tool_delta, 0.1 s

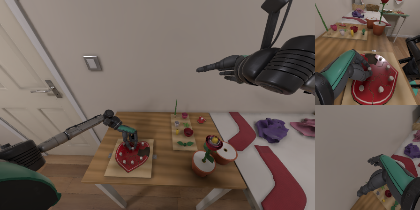R 187 123 368, -49 39 78, 86 6 51, 96, tips 15 -12 123, 21 106 124, 4 106 125, -13 107 122, -28 104 102. L -148 543 322, 17 76 -62, -96 0 -27, 2, tips 15 -35 125, 16 -59 126, 7 -44 66, -10 -41 59, -22 -41 54. Camera 580, -1 61 79, 100 2 0

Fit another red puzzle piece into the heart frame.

R500500500 L499500502500500500498t500492498i501508498m500500500r500500500l500500500
